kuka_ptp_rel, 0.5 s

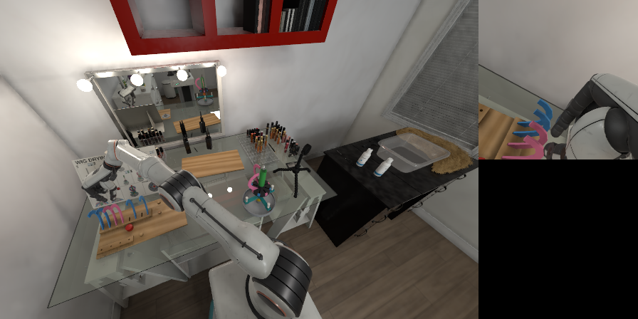R joints -35 70 31 21 70 -85, 651 589 187, -8 9 -99, 7 99 9, 2, tips 21 50 177, 22 83 179, 9 62 106, -14 57 94, -30 56 85. Torso joints 558. Base. Camera 20 131 873, 68 -25 -69, -34 -94 0

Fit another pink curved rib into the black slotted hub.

PTP_REL {A1 -0.42, A2 -3.47, A3 7.32, A4 2.75, A5 -3.86, A6 -1.38}
GRIP(1.6)
